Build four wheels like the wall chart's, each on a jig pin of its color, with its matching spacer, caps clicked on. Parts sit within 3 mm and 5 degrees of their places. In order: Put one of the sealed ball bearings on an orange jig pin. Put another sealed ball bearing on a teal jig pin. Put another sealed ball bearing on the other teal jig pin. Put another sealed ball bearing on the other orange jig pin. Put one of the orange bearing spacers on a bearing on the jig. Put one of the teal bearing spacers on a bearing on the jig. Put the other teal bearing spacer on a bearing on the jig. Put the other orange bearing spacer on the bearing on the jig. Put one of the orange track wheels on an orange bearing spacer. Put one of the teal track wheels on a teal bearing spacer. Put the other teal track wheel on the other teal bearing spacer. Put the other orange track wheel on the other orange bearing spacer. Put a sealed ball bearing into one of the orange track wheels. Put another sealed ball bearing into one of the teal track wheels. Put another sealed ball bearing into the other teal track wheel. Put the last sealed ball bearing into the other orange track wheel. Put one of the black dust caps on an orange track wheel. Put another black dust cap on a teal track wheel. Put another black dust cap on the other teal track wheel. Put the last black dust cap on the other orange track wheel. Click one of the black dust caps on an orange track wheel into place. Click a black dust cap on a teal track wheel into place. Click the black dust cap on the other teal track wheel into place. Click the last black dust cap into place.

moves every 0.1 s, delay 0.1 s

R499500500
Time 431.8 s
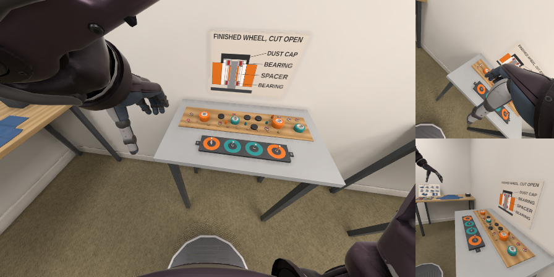C548 R470542298500600500501500600080t513490603i518589604m503590605r489590602l476588586e536480269

B504502500
B514508500
B528517500
B540524500
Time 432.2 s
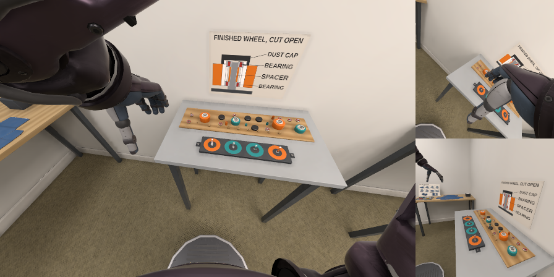C548 R469541298499600501501499600080t513490603i518589604m503590605r489590602l476588586e535480269

B547528500
B549529500
B547528500
B540523500
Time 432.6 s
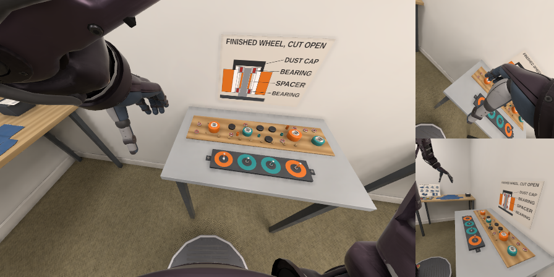C548 R470542298500600500501500600080t513490603i518589604m503590605r489590602l476588586e537480266

B529517500
B515508500
hold
hold
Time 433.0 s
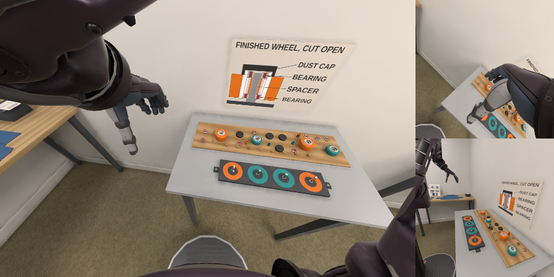C549 R470542297500600500501500600080t513490603i518589604m503590605r489590602l476588586e536480267

hold
hold
hold
hold
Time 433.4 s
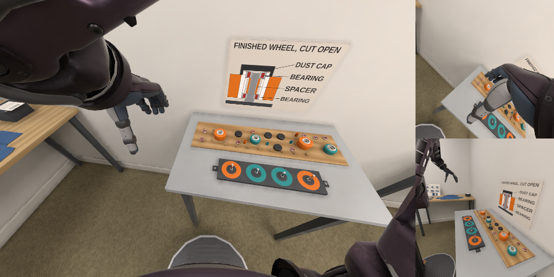C548 R469542298500600500501500600080t513490603i518589604m503590605r489590602l476588586e535480269

hold
hold
R499501499499500501500
R496503496495501504500
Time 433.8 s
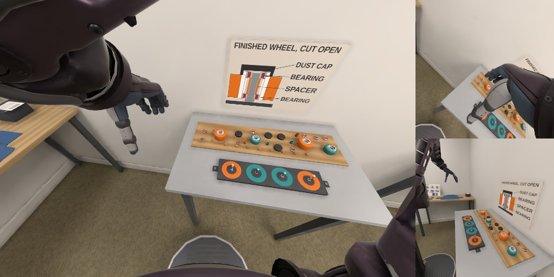C548 R469542298500600500501500600080t513490603i518589604m503590605r489590602l476588586e535480269

R492506490490503509500e506503507
R487507484483505516500e509505511
R482506478475507522500e514508516
R477502472468511528500e518512521
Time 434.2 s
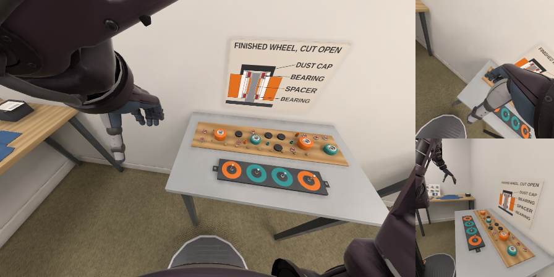C548 R465544292483597483504518598080t513490603i518589604m503590605r489590602l476588586e538481272

R473493469461515532500e521516525
R471480470453520535500e525519528
R471465477445526537500e528524530
R475451490439531537500e531529530
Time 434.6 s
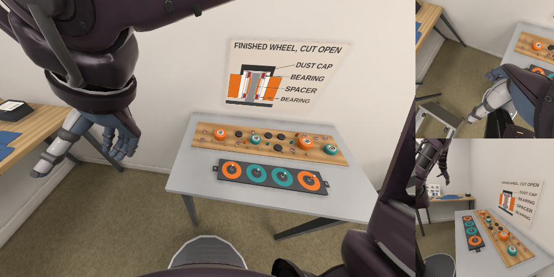C548 R453538279436555446504572569080t513490603i518589604m503590605r489590602l476588586e545487281

R483440510433535536500e533534529
R493436534427538535500e535539528
R507442560422540533500e535543526
R522458582417541530500
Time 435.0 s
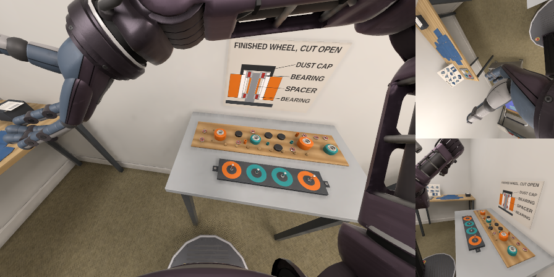C548 R446511286407470478473595485080t513490603i518589604m503590605r489590602l476588586e558499292

R537482598414542527500
R550512603413541524500
R561542598414540522500e534551507
R573570587414541521500e536556502
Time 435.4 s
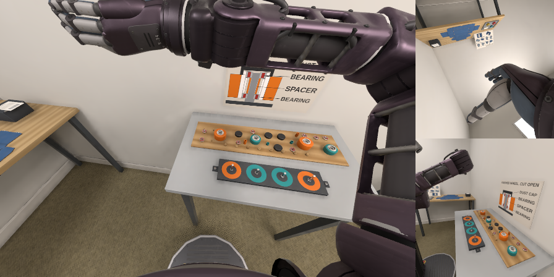C548 R463508329437474573422519440080t513490603i518589604m503590605r489590602l476588586e572517299

R583594569417542519500e538556494
R589606545423542516500e539553485
R589607520431540513500e538547477
R582600499440537510500e535542473
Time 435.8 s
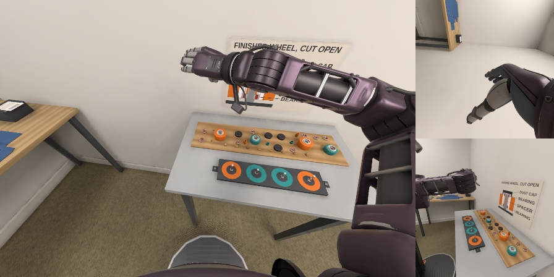C548 R498549354483561577409461510080t513490603i518589604m503590605r489590602l476588586e587539297

R571587484449533507500e530533471
R559572475457529504500e522526474
R547557472464524502500e519518476
R535541474472518501500e512511482
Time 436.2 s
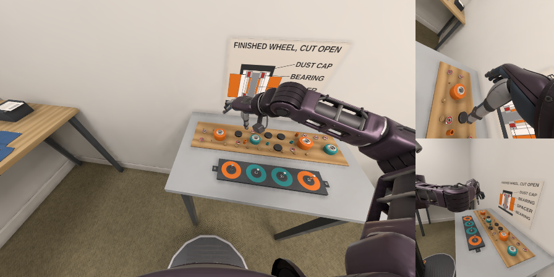C548 R527583347498597525430481569080t513490603i518589604m503590605r489590602l476588586e599554286

R524529479480513500500e508508487
R514515487489507499500
R505506493495503499500
hold
